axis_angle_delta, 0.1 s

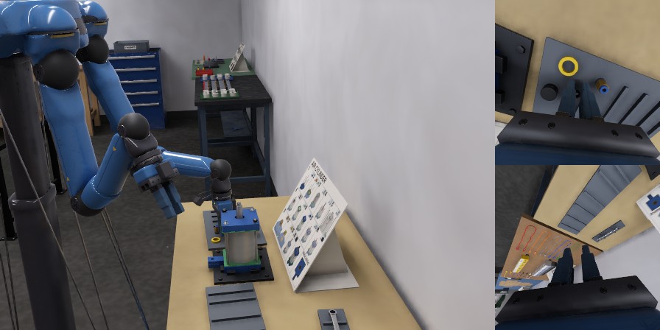R 383 -469 332, 39 -33 -86, 64 77 -1, 19. L 498 21 35, 0 0 -100, -24 97 0, 13. Base. Camera 504 -1656 843, 5 95 -32, 100 -6 -3

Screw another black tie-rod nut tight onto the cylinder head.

right position: 0.0 0.0 0.0
left position: -0.2 -0.3 2.3; rotation: 0.24 0.90 -0.36 0.1; gripper: 0.0
base: 0.0 0.0 0.0
